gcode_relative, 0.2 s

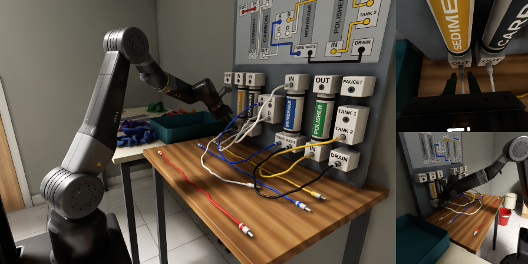R 724 173 902, 63 0 -77, 0 -100 0, 26. Base. Camera 91 -628 1171, 48 83 -29, 87 -50 -1

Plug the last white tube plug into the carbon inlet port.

G91 G1 X-39.4 Y-11.0 Z16.7 A0.2 B2.0 C-3.0 S29.0
